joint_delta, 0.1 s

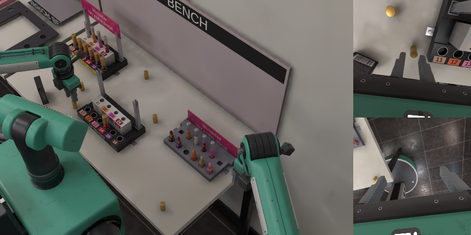R joints 109 62 -86 120 -72 103 -120, 460 -294 282, 0 0 -100, 0 -100 0, 110. L joints 107 103 -115 128 82 -86 30, 342 499 63, 0 0 -100, 7 -100 0, 27. Torso joints 563. Camera -82 -697 1434, 38 50 -78, 78 -63 -3

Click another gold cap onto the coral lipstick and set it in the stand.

L495497495499495509503500
